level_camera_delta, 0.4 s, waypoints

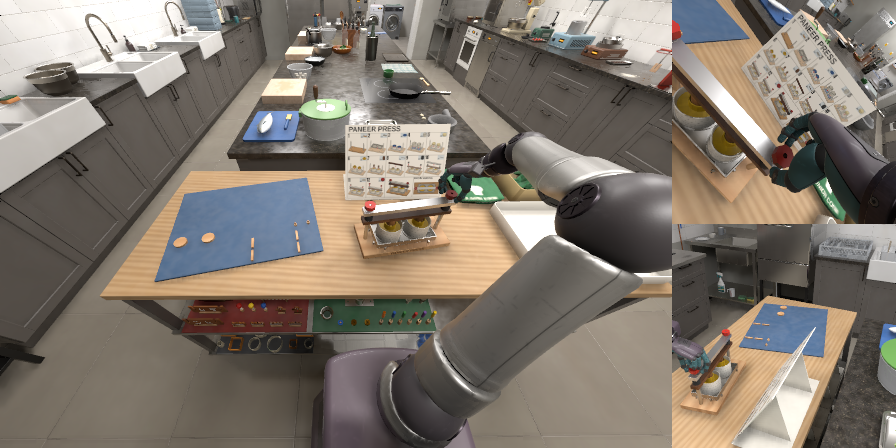R 368 472 553, 2 100 -1, -44 2 90, 39, tips 15 20 124, 24 74 125, 7 73 125, -10 40 66, -22 39 59. Base. Head 0 48. Camera 1510, 0 74 67, 100 0 0

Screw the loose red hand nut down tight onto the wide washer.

R503499500501442502493t500500500i500493500m500492500r500500500l500500500 B500500500
